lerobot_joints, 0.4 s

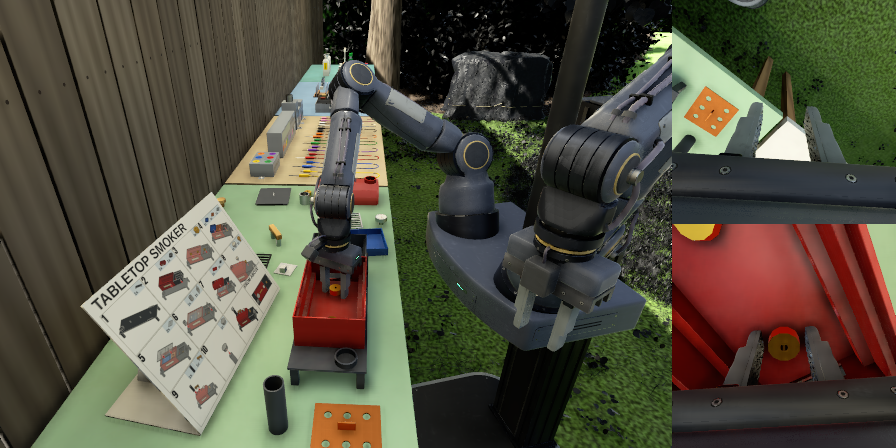R joints 0 57 30 100 -59 54 -160, 444 -32 73, 0 0 -100, 73 -69 0, 38. L joints 29 -12 2 114 -19 70 -2, 273 391 296, 0 0 -100, -34 94 0, 38. Torso joints 574. Base. Camera 618 729 675, -20 -85 -48, -97 23 -1
{"right_j1.pos": -0.1, "right_j2.pos": 56.5, "right_j3.pos": 30.4, "right_j4.pos": 100.1, "right_j5.pos": -58.7, "right_j6.pos": 54.0, "right_j7.pos": -159.8, "right_grip.pos": 35, "left_j1.pos": 28.7, "left_j2.pos": -12.1, "left_j3.pos": 2.2, "left_j4.pos": 114.0, "left_j5.pos": -18.6, "left_j6.pos": 69.5, "left_j7.pos": -1.7, "left_grip.pos": 35, "t1.pos": 573.8, "forward.pos": 0.0, "left.pos": 0.0, "turn_left.pos": 0.0}

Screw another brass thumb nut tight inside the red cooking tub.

{"right_j1.pos": -0.2, "right_j2.pos": 56.6, "right_j3.pos": 30.3, "right_j4.pos": 100.0, "right_j5.pos": -58.6, "right_j6.pos": 54.0, "right_j7.pos": -159.7, "right_grip.pos": 19, "left_j1.pos": 28.7, "left_j2.pos": -12.1, "left_j3.pos": 2.2, "left_j4.pos": 114.0, "left_j5.pos": -18.6, "left_j6.pos": 69.5, "left_j7.pos": -1.7, "left_grip.pos": 35, "t1.pos": 573.8, "forward.pos": 0.0, "left.pos": 0.1, "turn_left.pos": 0.0}
